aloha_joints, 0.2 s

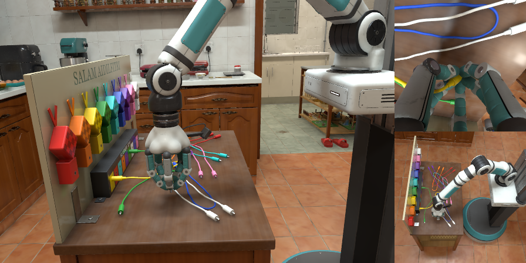R joints -23 49 92 4 38 -37, 594 237 852, 0 5 -100, 55 83 4, 6, tips 0 -15 143, 10 -5 144, 6 7 141, -5 7 144, -13 -2 142. Torso joints 722. Base. Camera 515 908 1184, 1 -96 -28, -100 0 -4
[-0.397, 0.850, 1.605, 0.071, 0.669, -0.645, 0.04, 0.000, -0.015, 0.143, 0.010, -0.005, 0.144, 0.006, 0.007, 0.141, -0.005, 0.007, 0.144, -0.013, -0.002, 0.142, 0.722, 0.000, 0.000, 0.000]

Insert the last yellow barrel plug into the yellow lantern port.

[-0.390, 0.841, 1.614, 0.070, 0.671, -0.652, 0.16, 0.000, 0.011, 0.123, -0.028, 0.010, 0.104, -0.013, -0.017, 0.111, 0.018, -0.024, 0.105, 0.021, 0.002, 0.113, 0.722, 0.000, 0.000, 0.000]
